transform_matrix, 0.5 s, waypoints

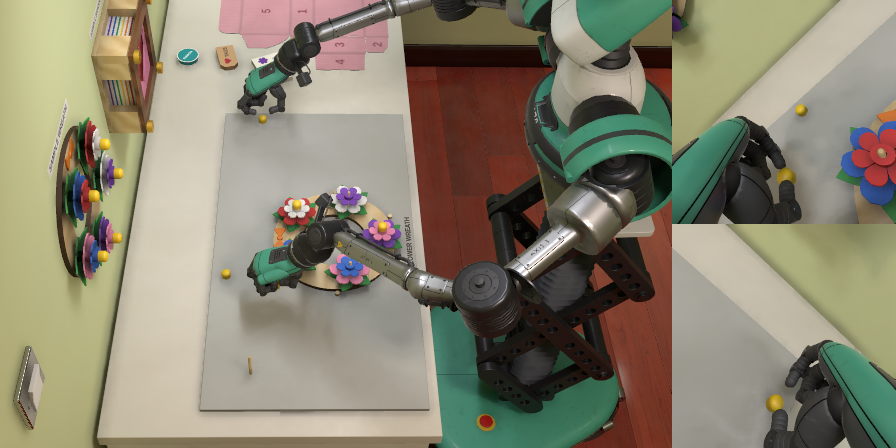R 634 -349 31, 1 2 -100, 99 13 1, 15, tips 17 26 106, 17 68 108, 6 43 74, -10 40 66, -22 39 60. L 592 161 55, 0 0 -100, -99 12 0, 6, tips 18 -31 106, 18 -60 108, 6 -43 69, -10 -40 62, -22 -40 56. Base. Camera 521 1194 1491, -3 -64 -77, -100 1 2
right matrix: -0.131 0.991 0.008 0.634 0.991 0.131 0.018 -0.349 0.016 0.010 -1.000 0.031; gripper: 0.015; thumb: 0.017 0.026 0.106; index: 0.017 0.068 0.108; middle: 0.006 0.043 0.074; ring: -0.010 0.040 0.066; little: -0.022 0.039 0.060
left matrix: -0.118 -0.993 0.004 0.592 -0.993 0.118 0.002 0.161 -0.003 -0.003 -1.000 0.055; gripper: 0.006; thumb: 0.018 -0.031 0.106; index: 0.018 -0.060 0.108; middle: 0.006 -0.043 0.069; ring: -0.010 -0.040 0.062; little: -0.022 -0.040 0.056
base: 0.000 0.000 0.000

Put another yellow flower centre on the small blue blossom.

right matrix: -0.130 0.991 0.008 0.634 0.991 0.130 0.016 -0.349 0.015 0.010 -1.000 0.030; middle: 0.006 0.044 0.073; ring: -0.010 0.040 0.067; little: -0.021 0.039 0.060
left matrix: -0.119 -0.993 -0.004 0.484 -0.993 0.119 0.001 0.123 0.000 0.004 -1.000 0.079; gripper: 0.003; thumb: 0.017 -0.032 0.105; index: 0.018 -0.057 0.107; little: -0.021 -0.040 0.056
